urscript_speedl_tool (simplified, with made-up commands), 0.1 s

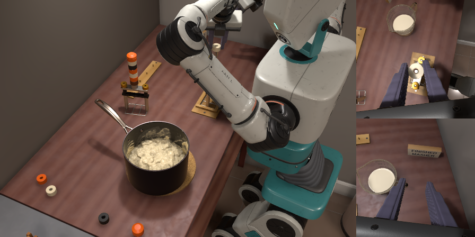R 216 729 1331, -41 83 38, 67 0 74, 40. L 135 679 1070, 3 90 44, 100 0 -6, 28. Base. Camera 941, 0 69 72, 100 0 0

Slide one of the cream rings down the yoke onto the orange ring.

right: speedl(in_tool([0.000, 0.000, 0.000, 0.00, 0.00, 0.00]), a=5)
right: rq_move(176)
left: speedl(in_tool([-0.051, 0.008, 0.106, 0.00, 0.00, 0.00]), a=5)
left: rq_move(254)
set_base([0.000, 0.000, 0.00])
